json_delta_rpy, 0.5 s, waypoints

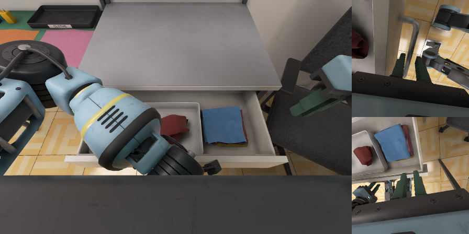R 383 -279 232, 0 17 -99, 0 -99 -17, 16. L 259 2 55, 7 0 -100, -100 0 -7, 24. Base. Head 0 62. Camera 220 0 507, 47 0 -88, 0 -100 0

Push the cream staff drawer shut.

{"right": {"position": {"x": 0.3, "y": 0.2, "z": 0.2}}, "left": {"position": {"x": 0.2, "y": -0.1, "z": -16.2}, "rotation": {"roll": -0.1, "pitch": 0.0, "yaw": 0.0}}, "base": {"forward": 0.2, "left": 0.0, "turn_left": 0.0}, "head": {"pan": -0.1, "tilt": 0.0}}
